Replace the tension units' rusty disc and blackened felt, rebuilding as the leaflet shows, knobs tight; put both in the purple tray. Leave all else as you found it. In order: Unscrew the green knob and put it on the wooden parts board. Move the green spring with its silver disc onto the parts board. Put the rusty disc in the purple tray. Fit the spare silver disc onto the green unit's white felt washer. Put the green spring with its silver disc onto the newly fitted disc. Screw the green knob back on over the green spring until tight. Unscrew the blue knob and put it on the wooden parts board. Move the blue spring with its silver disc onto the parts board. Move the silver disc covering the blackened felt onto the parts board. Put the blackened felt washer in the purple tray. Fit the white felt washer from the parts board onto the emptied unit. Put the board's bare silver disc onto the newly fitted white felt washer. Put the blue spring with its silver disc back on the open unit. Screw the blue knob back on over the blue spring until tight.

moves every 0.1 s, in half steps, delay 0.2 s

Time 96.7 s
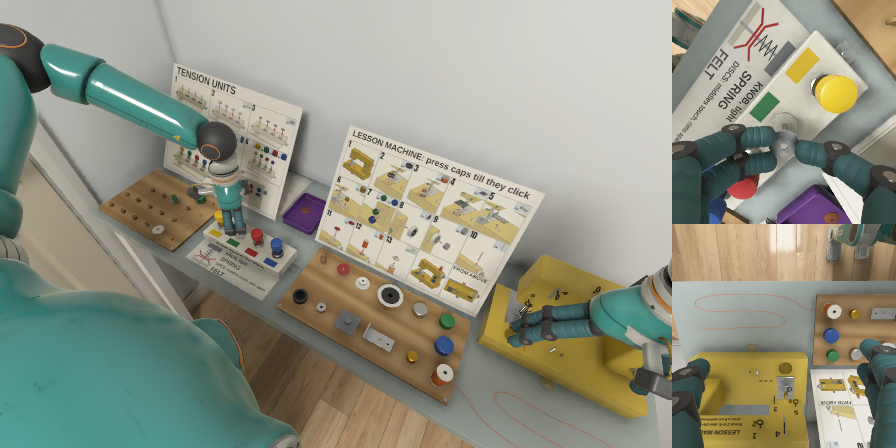C549 R586602284500600500411500545126t500425646i512574647m488574647e572560213 L451648375500600500483500599014t500517630i512486631m488487631e384556375

hold
hold
hold
L500506500
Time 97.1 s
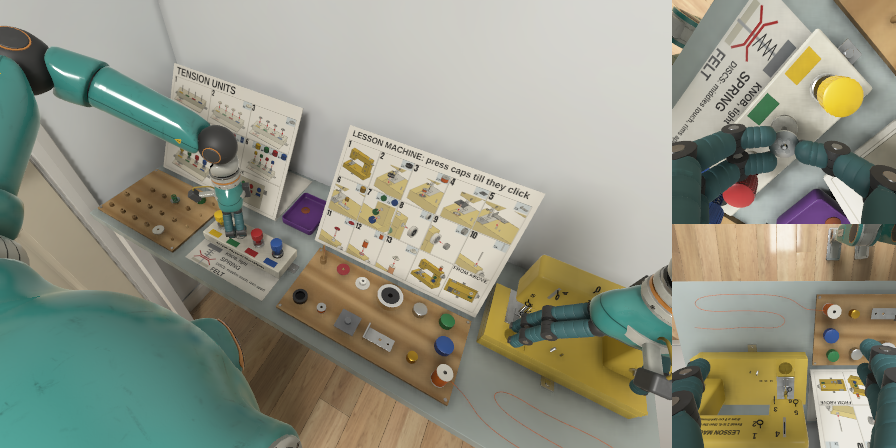C549 R586602284500600500411500545126t500425646i512574647m488574647e572560213 L451650375500600500483500599014t500517630i512486631m488487631e384557375

L500512500
L500516500
L500518500
L499518502
L500518500
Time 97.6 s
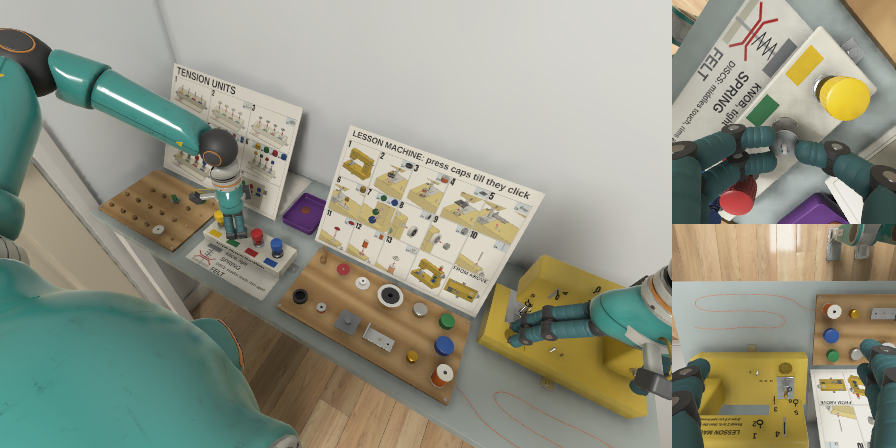C549 R586602284500600500411500545126t500425646i512574647m488574647e572560213 L451652375500600500483500599014t500517630i512486631m488487631e385558376

L500516500
L500512500
L500506500
hold
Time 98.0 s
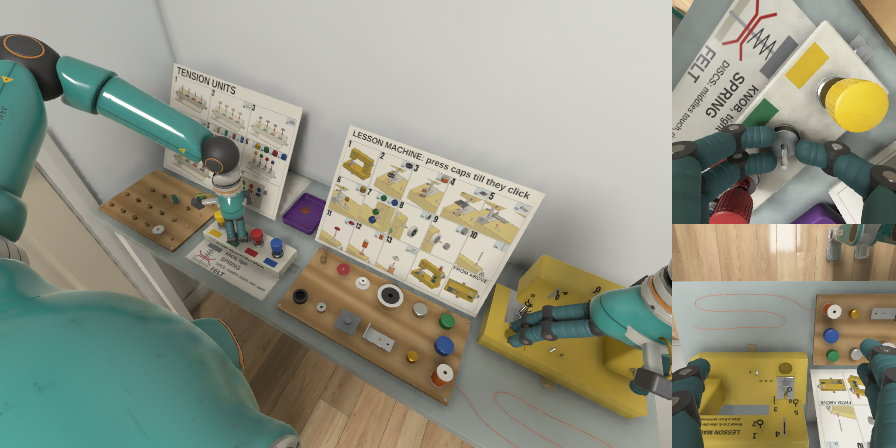C549 R586602284500600500411500545126t500425646i512574647m488574647e572560213 L451656375500600500483500599014t500517630i512486630m488487631e385561377

hold
Lt500499499m500501499
L500498500i500501500
Lt500501500i500499500m500499500
L500494500t500502500i500497500m500497500
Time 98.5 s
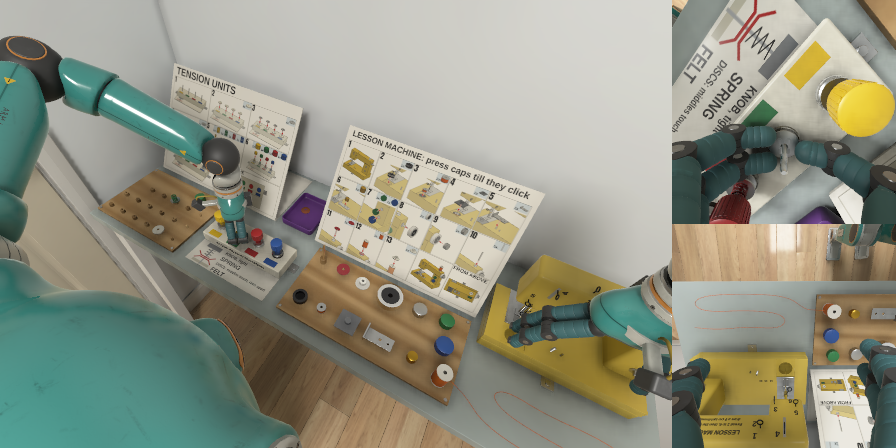C549 R586602284500600500411500545126t500425646i512574647m488574647e572560213 L451657375500600500483500599014t500517630i512486630m488487631e386561377

L500482500t500504500i500496500m500496500
L500468500t500506500i500494500m500493500
L500456500t500507500i500491500m500490500
L495454504m500491500
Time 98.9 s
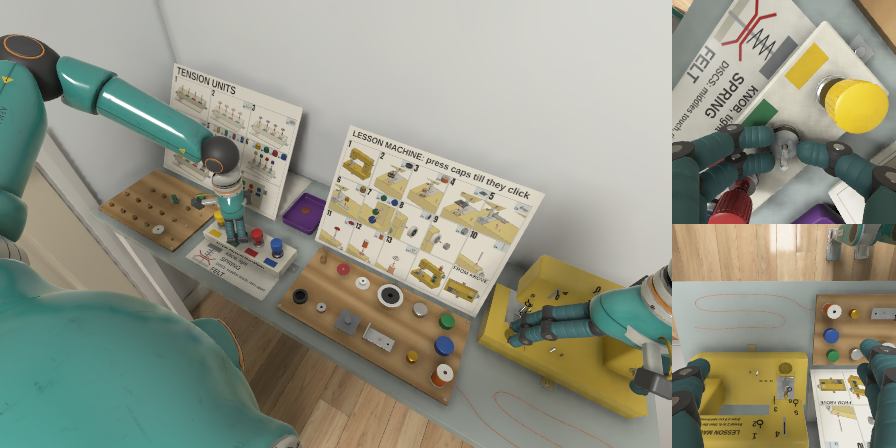C549 R586602284500600500411500545126t500425646i512574647m488574647e572560213 L451655375500600500483500599018t500519630i512484630m488485631e385560376

L478462514
L454474526e453484483
L432486540
L416494551
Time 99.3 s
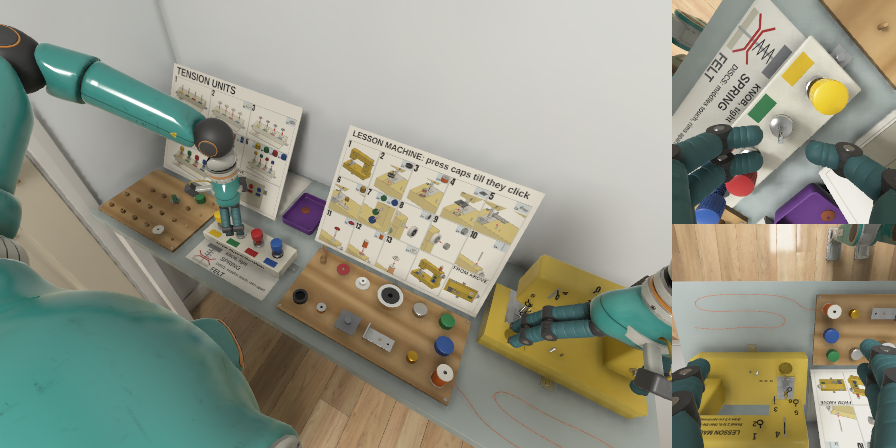C549 R586602284500600500411500545126t500425646i512574647m488574647e572560213 L449646377500600500483500599033t500526630i512476631m488476631e380556374

L407500556
L406506555
L406512555
L407516554
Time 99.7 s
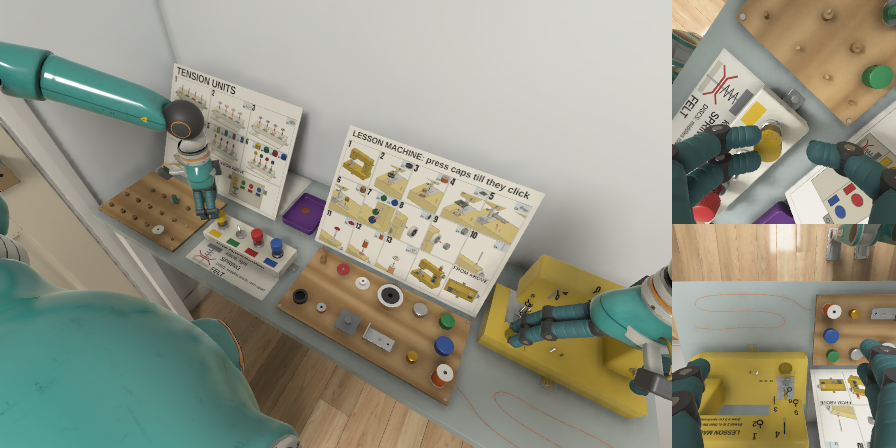C549 R586602284500600500411500545126t500425646i512574647m488574647e572560213 L432644387500600500483500599035t500526630i512475631m488475631e365556369

L410522553e456512476
L414530551e465510480
L431536541e481508489
L449540530e492510497
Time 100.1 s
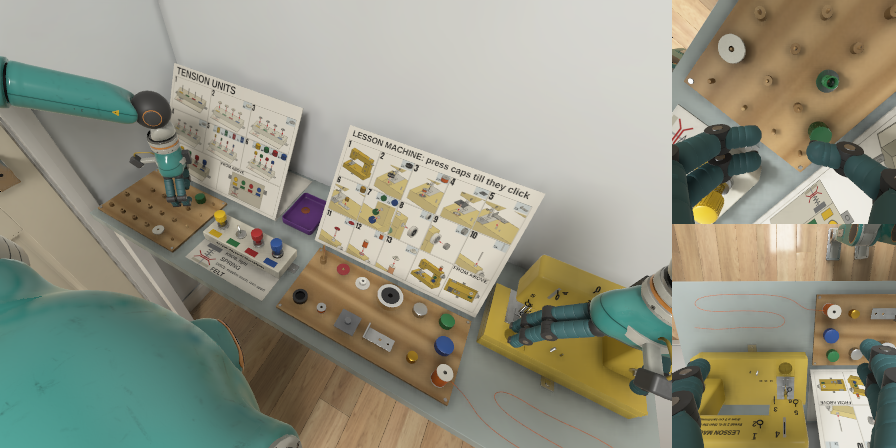C549 R586602284500600500411500545126t500425646i512574647m488574647e572560213 L412647399500600499483501599035t500526630i512475631m488475631e352560363

L475542517
L491540506
L499532502
L500524500
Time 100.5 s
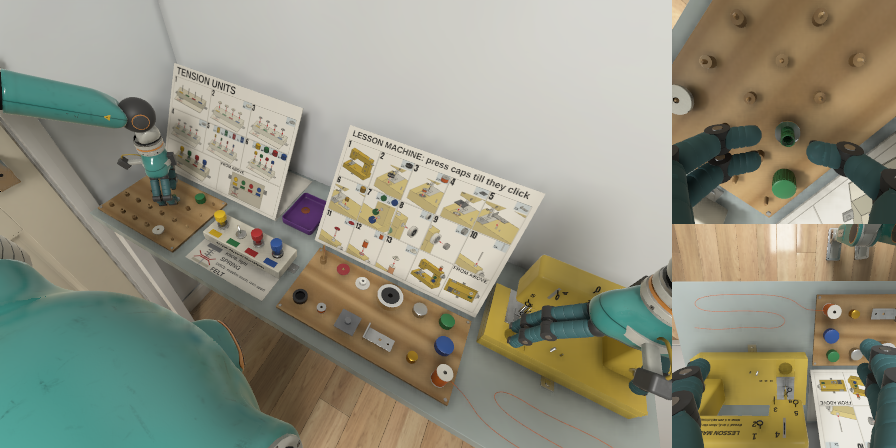C549 R586602284500600500411500545126t500425646i512574647m488574647e572561213 L400656406500600499483501599035t500526630i512475631m488475631e350562362

hold
L500504500
hold
hold
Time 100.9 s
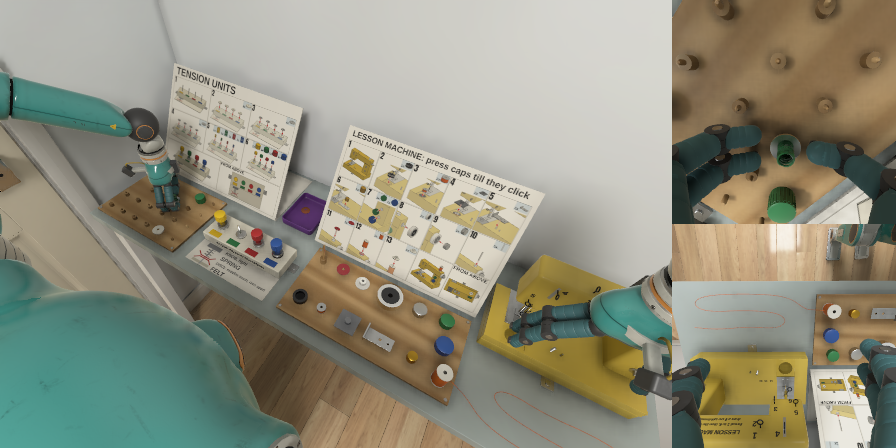C549 R586602284500600500411500545126t500425646i512574647m488574647e572561213 L400661406500600500483500599035t500526630i512475631m488475631e351564364

Lt500494500i500504500m500504500
L502500501i500505500m500505500
Lt500495500i500505500m500505500
Lt500497500i500505500m500505500
Li500505500m500505500
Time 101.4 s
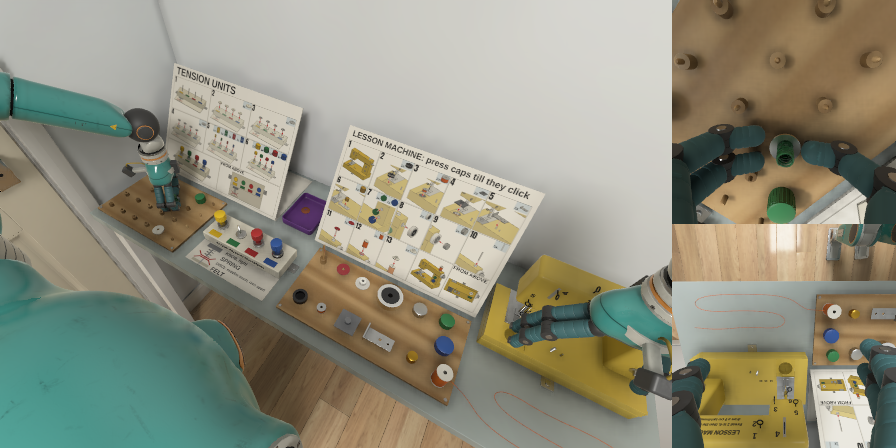C549 R586602284500600500411500545126t500425646i512574647m488574647e572561213 L400661406500600500483500599026t500521630i512478631m488478631e351564364

Lt500498500i500505500m500505500
Lt500497500i500505500m500505500
Lt500496500i500505500m500505500
Lt500501499i500505500m500505500
